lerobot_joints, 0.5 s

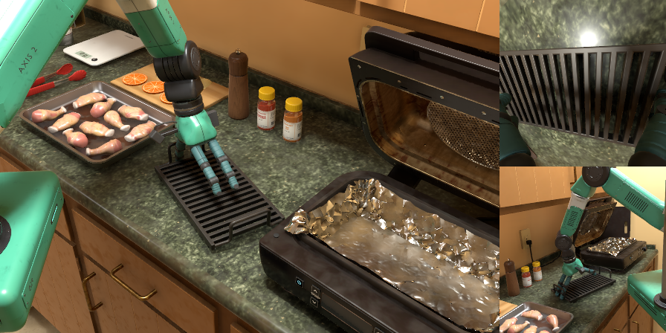R joints -50 45 107 -28 32 -41, 409 316 25, 17 -19 -97, -40 88 -24, 126, tips 18 -101 127, 18 103 128, -18 103 128, -18 -103 128. Torso joints 897. Camera 431 -596 715, 6 81 -59, 100 -7 0
{"j1.pos": -49.9, "j2.pos": 45.4, "j3.pos": 107.3, "j4.pos": -28.2, "j5.pos": 32.3, "j6.pos": -40.6, "grip.pos": 100, "thumb_x.pos": 18.4, "thumb_y.pos": -100.9, "thumb_z.pos": 127.1, "index_x.pos": 18.4, "index_y.pos": 102.7, "index_z.pos": 128.5, "middle_x.pos": -18.4, "middle_y.pos": 102.6, "middle_z.pos": 128.5, "ring_x.pos": -18.4, "ring_y.pos": -102.7, "ring_z.pos": 128.5, "t1.pos": 896.6}

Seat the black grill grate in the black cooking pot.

{"j1.pos": -57.1, "j2.pos": 47.1, "j3.pos": 99.6, "j4.pos": -36.3, "j5.pos": 53.9, "j6.pos": -30.2, "grip.pos": 100, "thumb_x.pos": 18.4, "thumb_y.pos": -101.5, "thumb_z.pos": 127.0, "index_x.pos": 18.4, "index_y.pos": 102.7, "index_z.pos": 129.0, "middle_x.pos": -18.4, "middle_y.pos": 102.7, "middle_z.pos": 129.0, "ring_x.pos": -18.4, "ring_y.pos": -102.7, "ring_z.pos": 129.0, "t1.pos": 896.7}
